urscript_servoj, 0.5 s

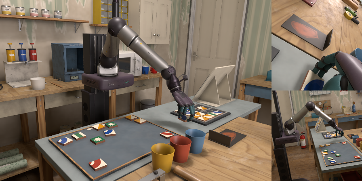R joints 26 56 42 91 -85 27 71, 658 42 922, -5 8 -100, 99 -9 -5, 43, tips 15 18 124, 23 75 125, 6 75 125, -10 42 56, -22 42 51. Torso joints 738. Base. Camera 1239 -849 1311, -71 66 -24, 68 73 3
servoj([0.4604, 0.9739, 0.7394, 1.5822, -1.4787, 0.4735, 1.2387])
rq_move(142)
set_thumb([0.015, 0.018, 0.124])
set_index([0.023, 0.075, 0.125])
set_middle([0.006, 0.075, 0.125])
set_ring([-0.010, 0.042, 0.056])
set_little([-0.022, 0.042, 0.051])
set_torso([0.738])
set_base([0.000, 0.000, 0.0000])

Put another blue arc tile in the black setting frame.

servoj([0.1037, 1.0893, 0.7855, 1.3610, -1.4511, 0.6608, 1.3580])
rq_move(182)
set_thumb([0.015, 0.030, 0.122])
set_index([0.023, 0.069, 0.124])
set_middle([0.006, 0.070, 0.124])
set_ring([-0.011, 0.042, 0.057])
set_little([-0.021, 0.041, 0.051])
